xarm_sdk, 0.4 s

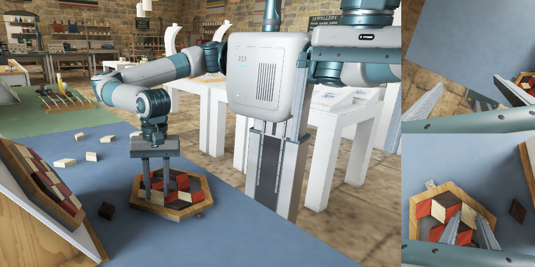R 537 -50 47, 0 0 -100, 75 -66 0, 38. L 507 381 315, 0 0 -100, 40 -92 0, 128. Base. Camera 956 475 458, -71 -62 -33, -66 75 2
right.set_servo_cartesian([536.9, -49.8, 46.8, -179.9, 0.1, 48.4])
right.set_gripper_position(250)
left.set_servo_cartesian([506.5, 380.7, 315.4, 180.0, 0.1, 23.7])
left.set_gripper_position(850)
base.move(0.0, 0.0, 0.0)

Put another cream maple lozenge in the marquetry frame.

right.set_servo_cartesian([536.7, -49.5, 40.9, -179.9, 0.2, 48.4])
right.set_gripper_position(350)
left.set_servo_cartesian([506.6, 380.9, 315.3, 180.0, 0.1, 23.7])
